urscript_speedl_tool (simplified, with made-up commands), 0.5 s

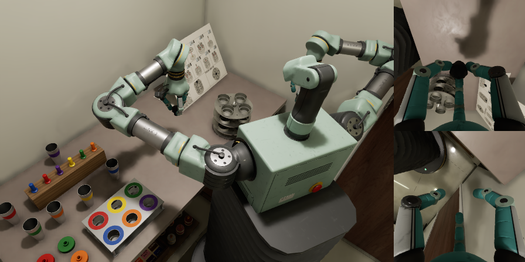R 472 755 963, 0 100 -1, 52 0 85, 61, tips 0 -39 147, 33 19 147, -33 19 147. L -48 741 838, 0 100 0, -98 0 17, 30, tips 0 22 146, 21 -12 146, -19 -11 147. Base. Camera 969, 3 72 70, 100 -4 0

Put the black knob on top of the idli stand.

right: speedl(in_tool([0.000, 0.001, 0.000, 0.00, 0.00, 0.00]), a=5)
right: rq_move(144)
right: set_thumb([0.000, 0.000, 0.000])
right: set_index([0.000, 0.000, 0.000])
right: set_middle([0.000, 0.000, 0.000])
left: speedl(in_tool([-0.144, -0.186, 0.012, 0.00, -0.01, -0.62]), a=5)
left: rq_move(230)
left: set_thumb([0.000, 0.000, 0.000])
left: set_index([0.000, 0.000, 0.000])
left: set_middle([0.000, 0.000, 0.000])
set_base([0.000, 0.000, 0.000])
